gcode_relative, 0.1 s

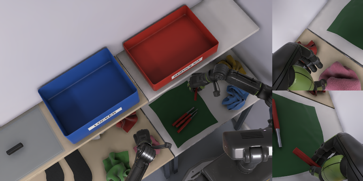R 489 -150 56, 1 -1 -100, 59 81 0, 8, tips 16 36 125, 21 59 126, 4 58 125, -13 54 121, -28 55 110. L 395 219 111, 0 0 -100, -94 34 0, 23, tips 15 -28 124, 21 -66 126, 4 -66 125, -12 -66 122, -27 -68 110. Base. Camera -57 371 1932, 36 -13 -92, -55 -83 -10

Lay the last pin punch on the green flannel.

T1 G91 G1 X-8.5 Y13.3 Z-0.2 A0.1 B0.0 C-3.7 S0.0
T2 G91 G1 X0.0 Y0.0 Z0.0 A0.0 B0.0 C0.0 S23.7
